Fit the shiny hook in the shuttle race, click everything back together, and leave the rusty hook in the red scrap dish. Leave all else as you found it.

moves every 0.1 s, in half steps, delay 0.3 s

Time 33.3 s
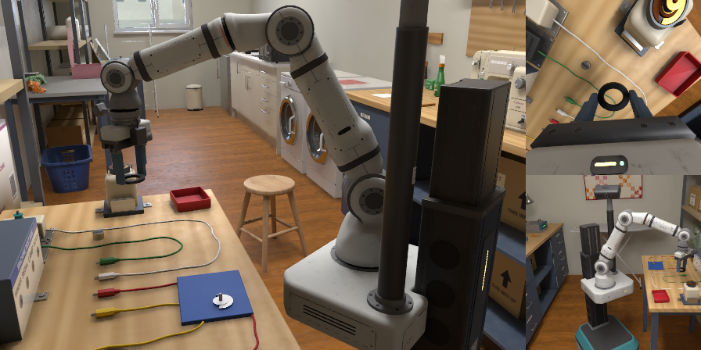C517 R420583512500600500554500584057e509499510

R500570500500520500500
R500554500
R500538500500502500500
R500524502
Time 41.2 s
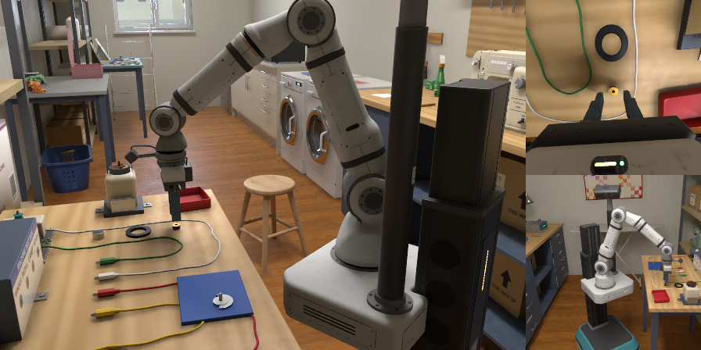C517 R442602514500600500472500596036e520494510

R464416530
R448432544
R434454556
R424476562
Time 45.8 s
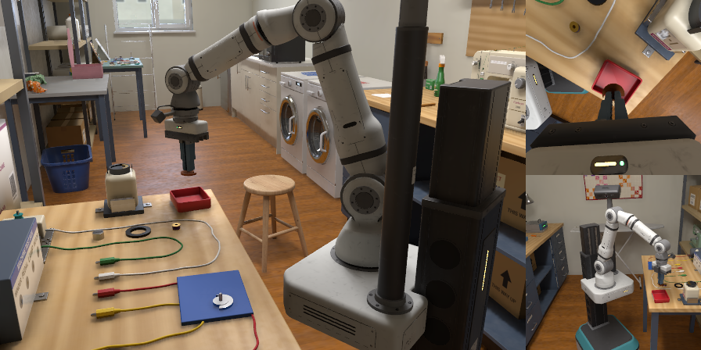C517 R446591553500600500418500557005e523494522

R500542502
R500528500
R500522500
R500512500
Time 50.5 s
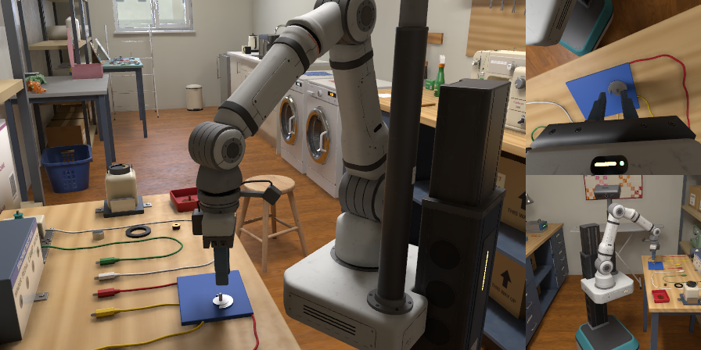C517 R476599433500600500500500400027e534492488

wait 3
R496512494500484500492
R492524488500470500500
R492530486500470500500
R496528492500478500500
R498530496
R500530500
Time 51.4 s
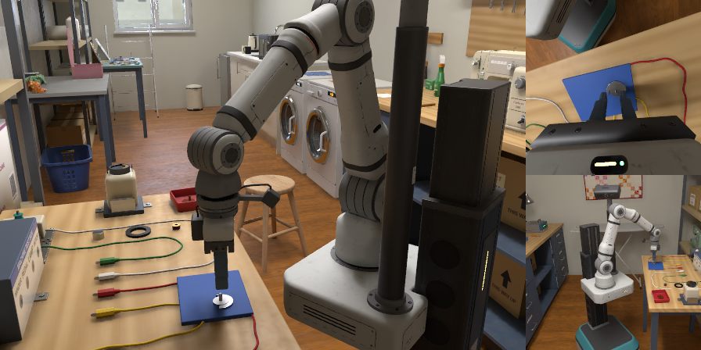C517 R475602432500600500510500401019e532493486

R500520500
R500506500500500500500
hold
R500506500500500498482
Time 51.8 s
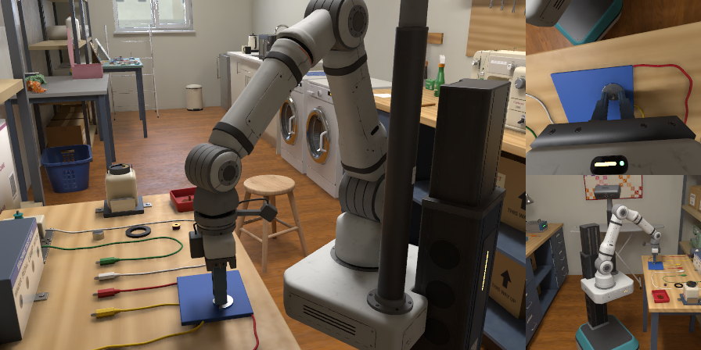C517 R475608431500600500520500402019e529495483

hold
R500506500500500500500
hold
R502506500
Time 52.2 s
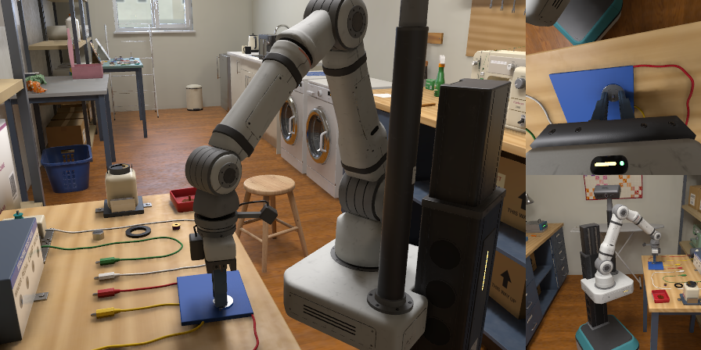C517 R475608431500600500520500402018e529495483

hold
hold
hold
R502470500
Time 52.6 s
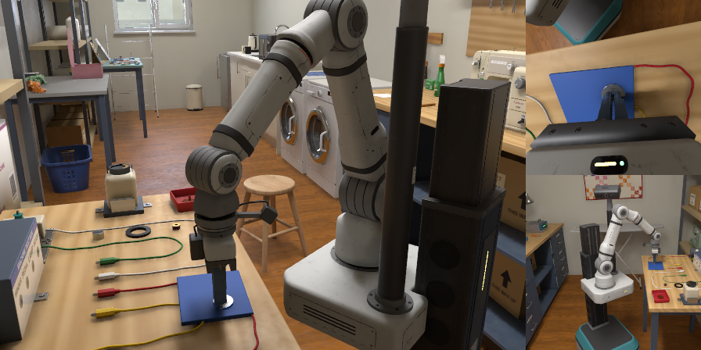C517 R475608431499600500520500402005e529495483

R500434500500504498500
R498404504500526500500
R494396508500550500500
R486402520500564500500
R478414536502568500500
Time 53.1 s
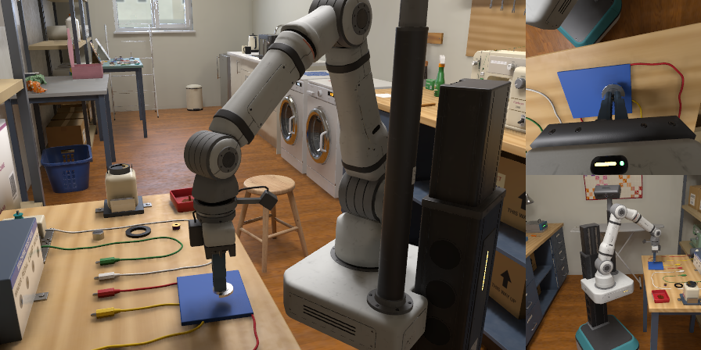C517 R475597431500600500513500401005e533492487

R468436554502570498500
R458454568502570498500
R448474582500566500500
R444488590502564502500
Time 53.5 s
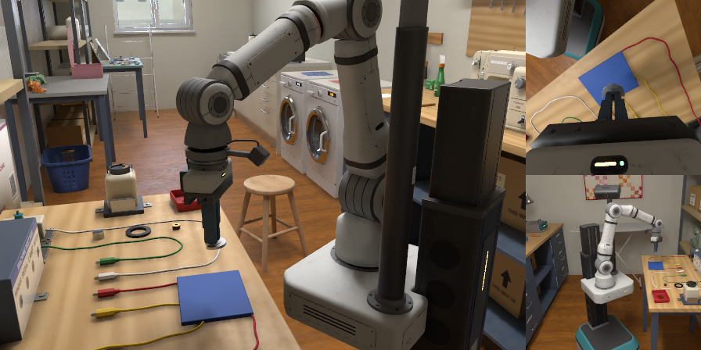C517 R471580436500600500471500404005e537490493

R442496594502562500500
R440500594502562500500
R440502596502560500500
R440500596502560502500
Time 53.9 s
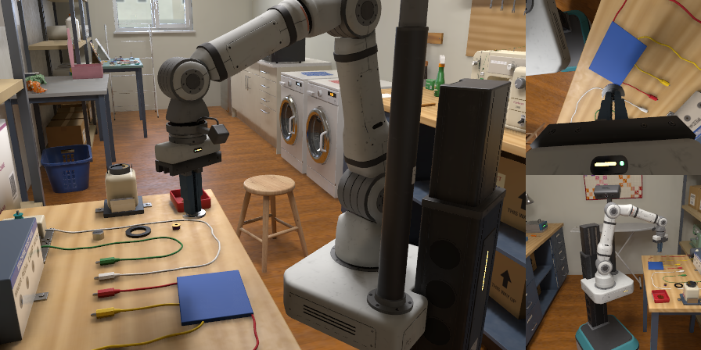C517 R461575454500600500430500429005e538490498

R440500596502560500500
R440500596502560500500
R440502594502560500500
R440500594502560502500
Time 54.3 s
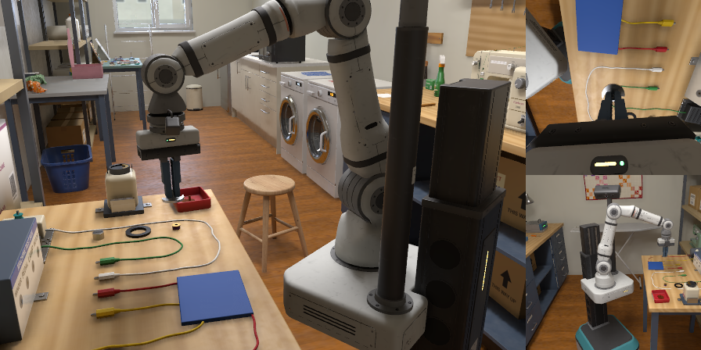C517 R447575476500600500404500471005e532491502

R440500594500560500500
R440500596500560500500
R440500596502560500500
R442500594502560500500
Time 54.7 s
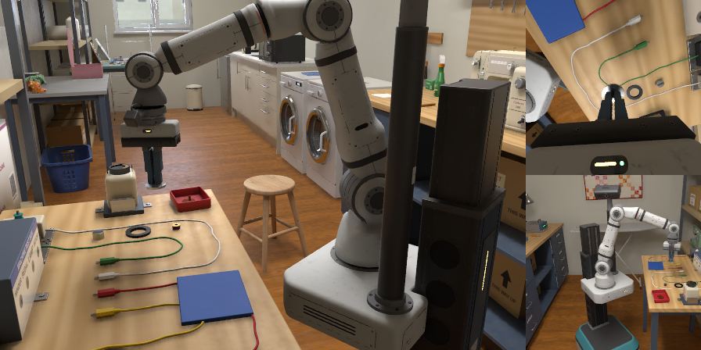C517 R436575494500600500400500510005e526492504

R442500594502560500500
R440500596502560500500
R440500596502560500500
R440502594502562502500
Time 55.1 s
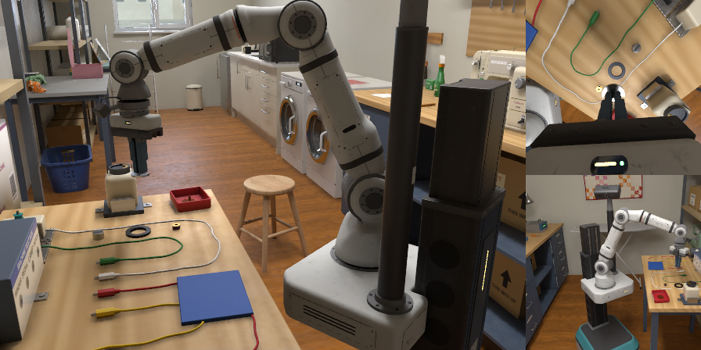C517 R424575514501600499414501551005e515496510

R442500594500562502500
R444502590500558500500
R456514572500544500500
R470526546502530500500
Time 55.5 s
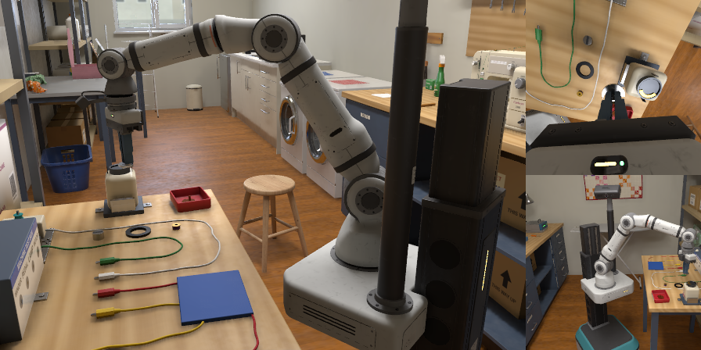C517 R411575534500600500445500584005e503503517

R486522522
R496514506
R500508500500500500500
R500506498
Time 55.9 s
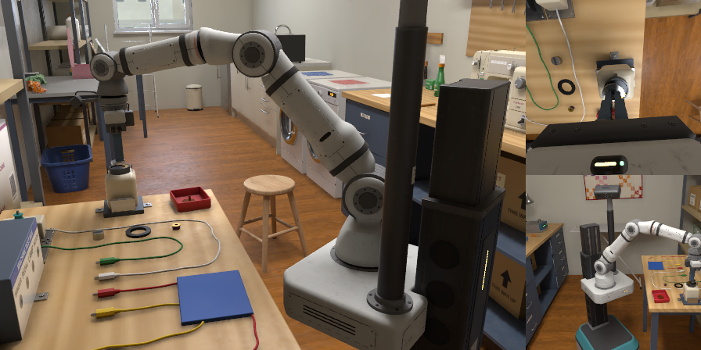C517 R403579548501600500472500596005e493511524

R500508500
R500506502
hold
R500504504
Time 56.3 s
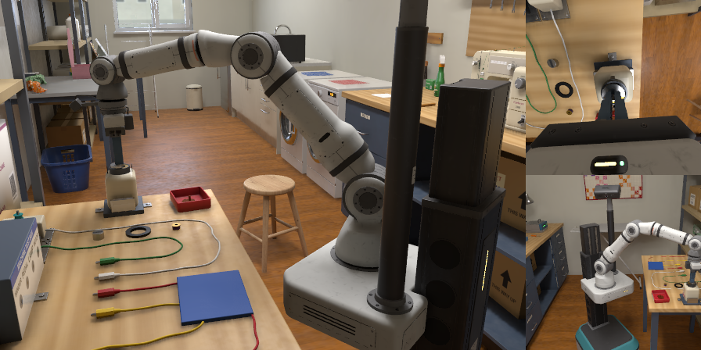C517 R402581548500600500472500596005e492512525

hold
R500500502
R498500500
R498502498
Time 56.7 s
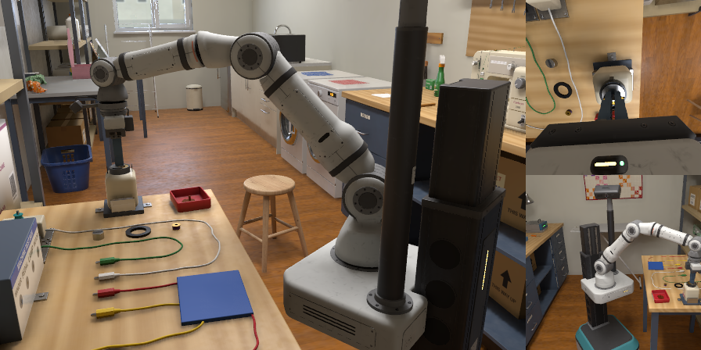C517 R402582548501600500472500596005e492512525

R498504498
R500504500
R500504500
R500502500
hold
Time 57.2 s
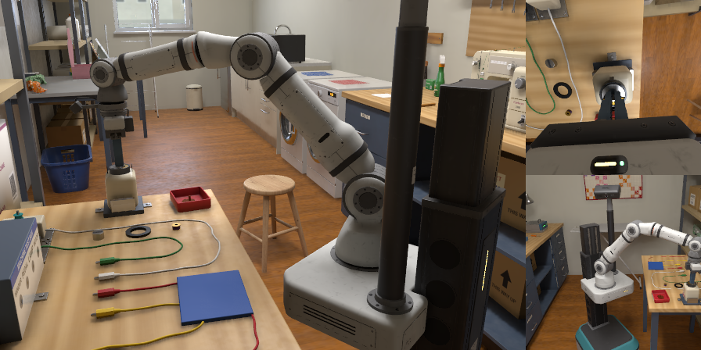C517 R402582548501600500472500596005e491512525

hold
R500502500500500500514
hold
R500500500
hold
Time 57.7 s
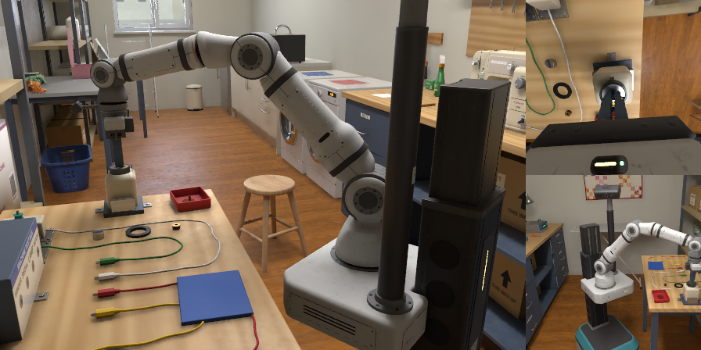C517 R402582548500600500472500596005e492512525

hold
hold
R504468496500500500518
R512440488
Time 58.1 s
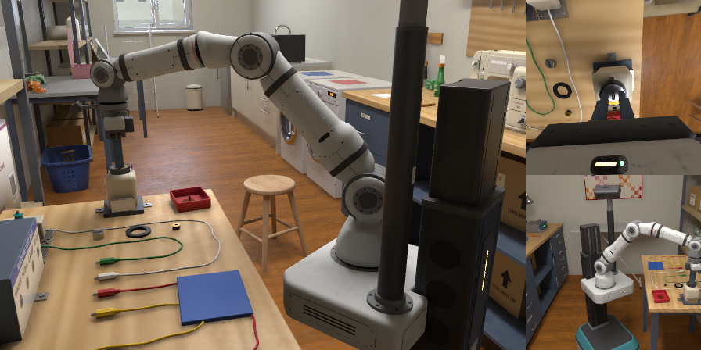C517 R402582548500600500472500596019e492512525

R540444466
R566474444
R582490430
R586496428
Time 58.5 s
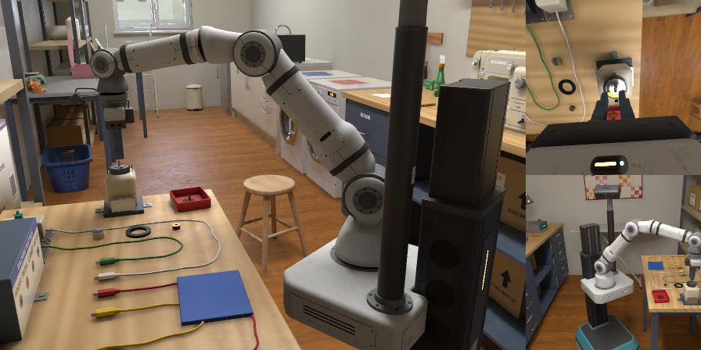C517 R404575547500600500472500596024e493511524

R584500428
R584502428
R582514430
R578532434
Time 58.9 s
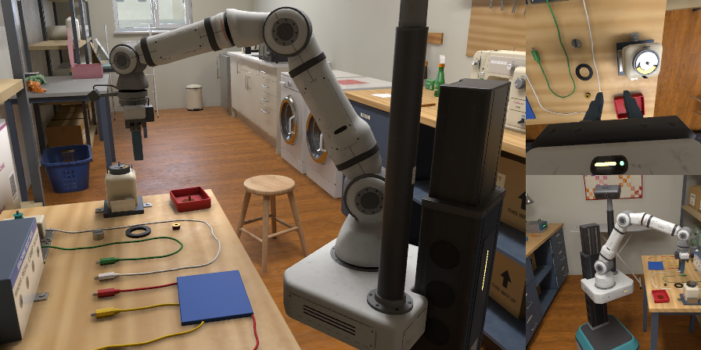C517 R421573532500600500472500596037e509499517

R562558448
R546580462
R526590478
R510586490
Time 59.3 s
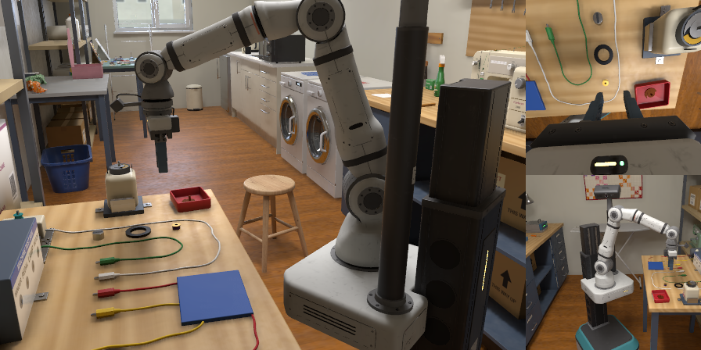C517 R439580517500600500472499596037e527492511

R502574498
R500560500500502500500
R502534500
hold
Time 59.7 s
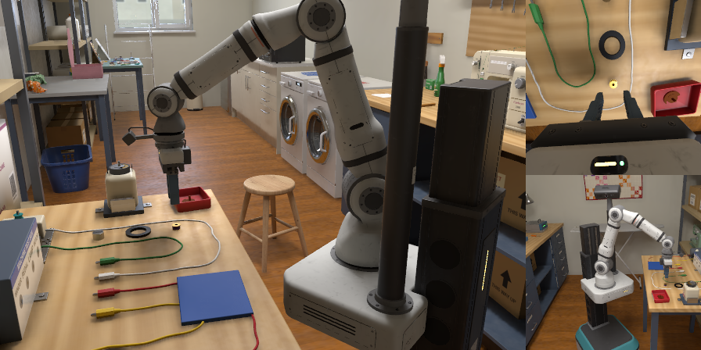C517 R442598514500600500472500596037e523493510

hold
hold
R498518500
R500536500
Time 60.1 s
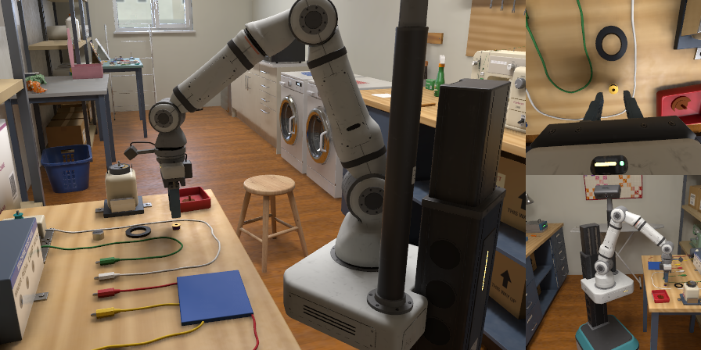C517 R442602514500600500473500596037e521494510

R500544500
R500538500
R500522500
hold
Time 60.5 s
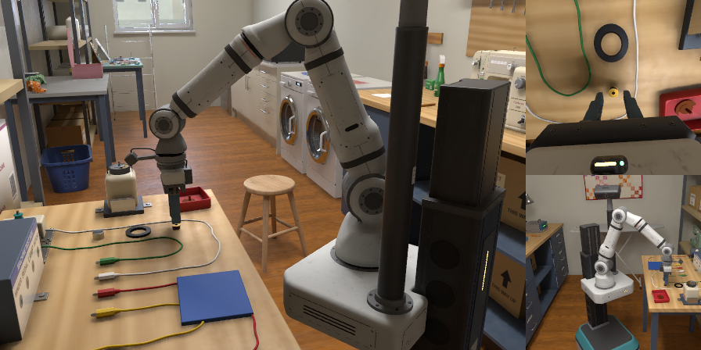C517 R442607514500600500473500596037e519494510

hold
R500500500500500500472
R500500500
hold
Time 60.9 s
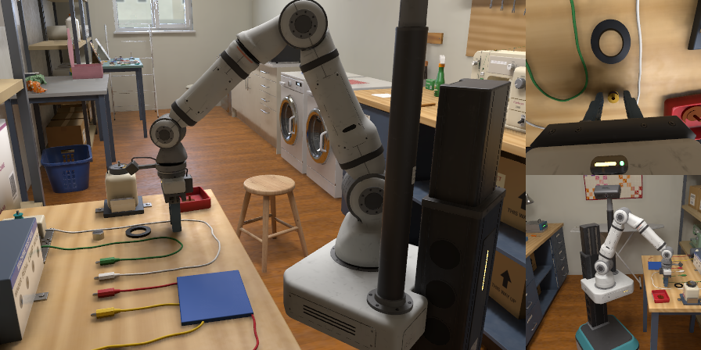C517 R442611514500600500473500596037e516496510

hold
hold
hold
hold
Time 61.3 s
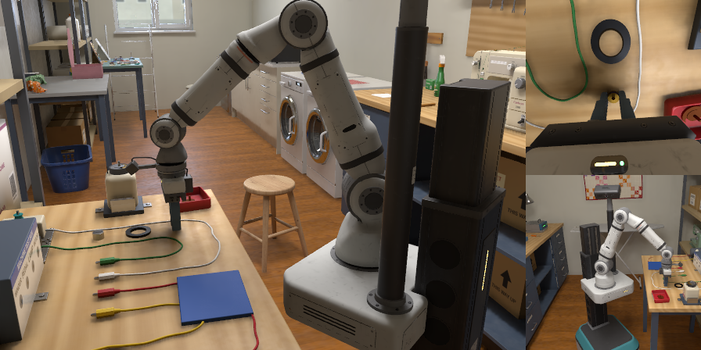C517 R442611514500600500473500596020e516496510

hold
R500466500
R500432500
R500404500
R498396502
R488394510
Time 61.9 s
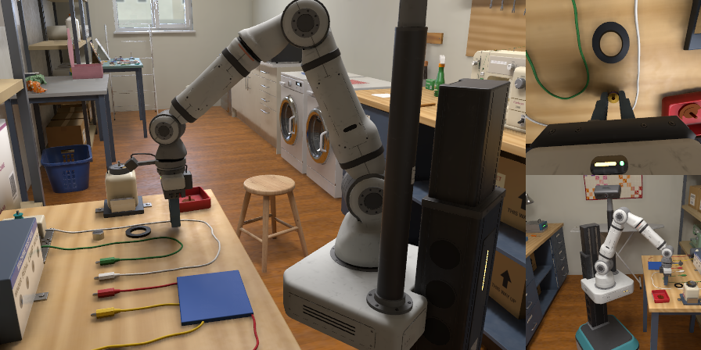C517 R442606514500600500473500596019e517495510

R474400522
R452418538
R436440552
R424466564
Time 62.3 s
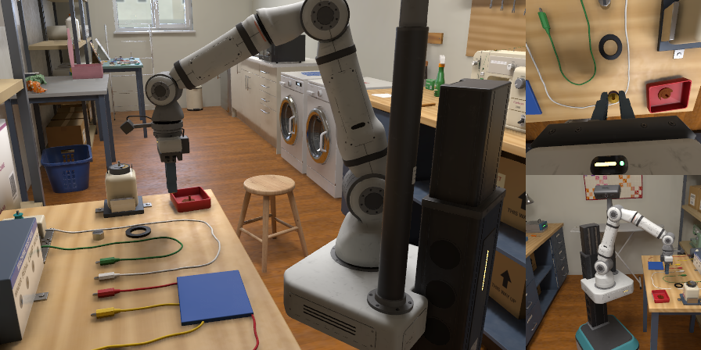C517 R440582516500600500473500596019e527492511

R418484570500498500500
R416496570
R416502570
R416502570
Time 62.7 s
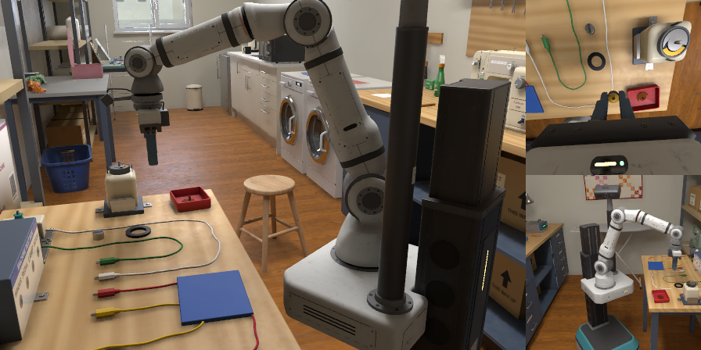C517 R427573527501600500473500596019e519494513

R418502568
R436508554
R456514538
R478514518
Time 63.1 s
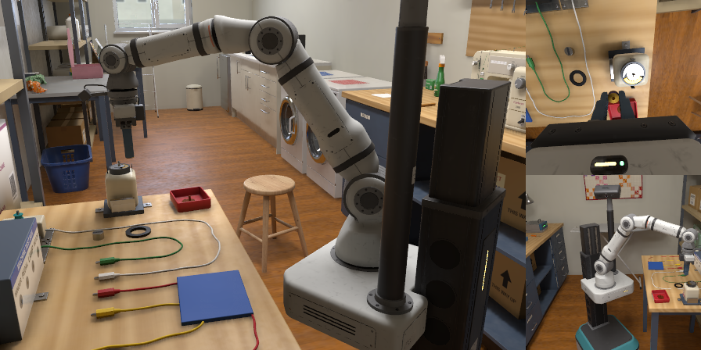C517 R410573541501600500472500596019e502504520

R492512506
R500510500
R502510498
R500514498
